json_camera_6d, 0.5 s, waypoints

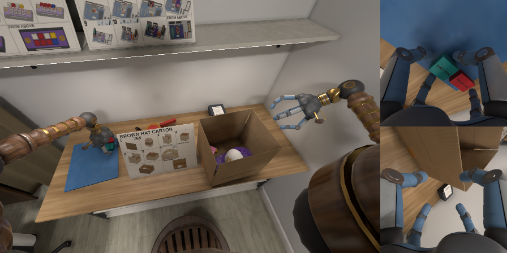R 478 -54 796, -70 36 62, -39 -92 10, 99, tips 0 -60 179, 59 0 179, 0 59 179, -60 0 179. L -550 138 1010, -1 62 78, -96 22 -19, 64, tips 0 41 179, 43 0 179, 0 -42 179, -118 0 175. Base. Camera 907, 0 -62 -78
{"right": {"position": [0.478, -0.054, 0.796], "rotation": [-0.601, 0.172, -0.781, -0.387, -0.917, 0.096], "gripper": 0.099, "thumb": [0.000, -0.060, 0.179], "index": [0.059, 0.000, 0.179], "middle": [0.000, 0.059, 0.179], "ring": [-0.060, 0.000, 0.179]}, "left": {"position": [-0.550, 0.138, 1.010], "rotation": [0.291, 0.749, -0.596, -0.957, 0.225, -0.186], "gripper": 0.064, "thumb": [0.000, 0.041, 0.179], "index": [0.043, 0.000, 0.179], "middle": [0.000, -0.042, 0.179], "ring": [-0.118, 0.000, 0.175]}, "base": [0.000, 0.000, 0.000]}

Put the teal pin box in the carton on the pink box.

{"right": {"position": [0.478, -0.054, 0.796], "rotation": [-0.601, 0.172, -0.781, -0.387, -0.917, 0.096], "gripper": 0.100, "thumb": [0.000, -0.060, 0.179], "index": [0.060, 0.000, 0.179], "middle": [0.000, 0.060, 0.179], "ring": [-0.060, 0.000, 0.179]}, "left": {"position": [-0.550, 0.138, 1.010], "rotation": [0.291, 0.748, -0.596, -0.957, 0.225, -0.186], "gripper": 0.051, "thumb": [0.000, 0.033, 0.181], "index": [0.042, 0.000, 0.179], "middle": [0.000, -0.036, 0.180], "ring": [-0.119, 0.000, 0.174]}, "base": [0.000, 0.000, 0.000]}
